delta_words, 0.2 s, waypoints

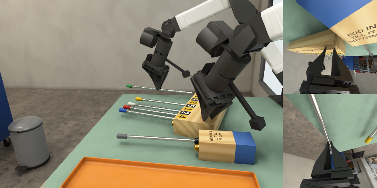R 58 293 913, -35 92 18, -48 -1 -88, 7. L 166 268 557, -23 79 57, -93 0 -38, 22. Camera 331, -2 33 94, 100 5 0

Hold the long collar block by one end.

R right 3 down 3 near 2 tipaway 0 close 7 L right 0 tipaway 0
